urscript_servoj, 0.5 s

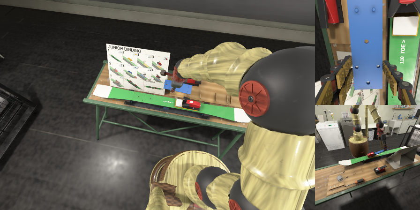R joints -19 -6 37 107 -2 19 114, 544 176 179, 36 11 -93, -93 8 -35, 57. Torso joints 257. Base. Camera 39 202 870, 46 6 -89, 14 -99 0
servoj([-0.3333, -0.0982, 0.6517, 1.8688, -0.0319, 0.3287, 1.9906])
rq_move(144)
set_torso([0.257])
set_base([0.000, 0.000, 0.0000])

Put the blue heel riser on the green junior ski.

servoj([-0.5374, 0.0815, 0.5974, 1.7095, -0.0056, 0.5540, 2.1690])
rq_move(163)
set_base([0.000, 0.000, 0.0001])
